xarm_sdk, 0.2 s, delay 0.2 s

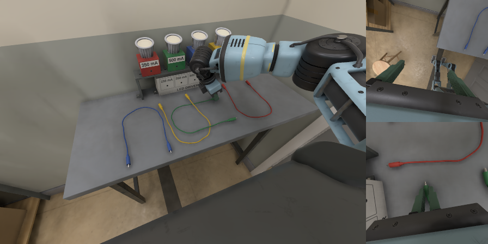R 590 -331 865, 0 -45 -89, -100 1 -1, 11. L 349 328 1135, 0 0 -100, 0 -100 0, 110. Base. Head -20 51. Camera 199 -26 1263, 59 -22 -78, -35 -94 0
right.set_servo_cartesian([590.5, -331.2, 865.3, -179.6, -26.8, -91.0])
right.set_gripper_position(86)
left.set_servo_cartesian([349.3, 328.1, 1134.6, 180.0, 0.0, 0.0])
left.set_gripper_position(850)
base.move(0.0, 0.0, 0.0)
head.move(-20.2, 51.0)

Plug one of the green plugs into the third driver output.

right.set_servo_cartesian([590.9, -328.4, 886.4, -179.6, -26.8, -85.9])
right.set_gripper_position(0)
left.set_servo_cartesian([349.8, 327.8, 1134.6, 180.0, 0.0, 0.0])
